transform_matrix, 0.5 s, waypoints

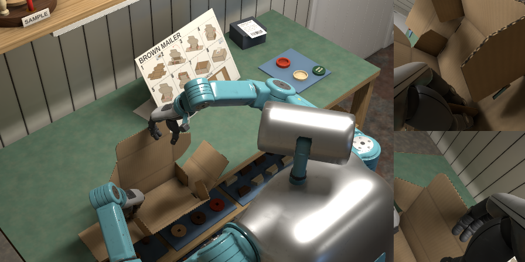R 536 55 1054, 0 0 -100, 93 36 0, 36, tips 15 21 124, 21 72 125, 4 72 125. L 556 192 799, 25 5 -97, -10 99 3, 0, tips 15 -38 124, 20 -49 125, 4 -51 124. Base. Camera -410 734 2197, 55 -46 -69, -65 -76 -1
right matrix: -0.363 0.932 -0.002 0.536 0.932 0.363 -0.001 0.055 -0.001 -0.003 -1.000 1.054; gripper: 0.036; thumb: 0.015 0.021 0.124; index: 0.021 0.072 0.125; middle: 0.004 0.072 0.125
left matrix: -0.963 -0.099 0.252 0.556 -0.089 0.995 0.050 0.192 -0.255 0.026 -0.967 0.799; gripper: 0.000; thumb: 0.015 -0.038 0.124; index: 0.020 -0.049 0.125; middle: 0.004 -0.051 0.124
base: 0.000 0.000 0.000

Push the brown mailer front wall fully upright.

right matrix: -0.141 0.990 -0.003 0.593 0.990 0.141 -0.001 0.060 0.000 -0.003 -1.000 1.080; gripper: 0.035; thumb: 0.015 0.022 0.124
left matrix: -0.966 -0.099 0.237 0.557 -0.087 0.994 0.059 0.195 -0.241 0.036 -0.970 0.786; thumb: 0.019 -0.065 0.111; index: 0.019 -0.030 0.116; middle: 0.005 -0.044 0.121
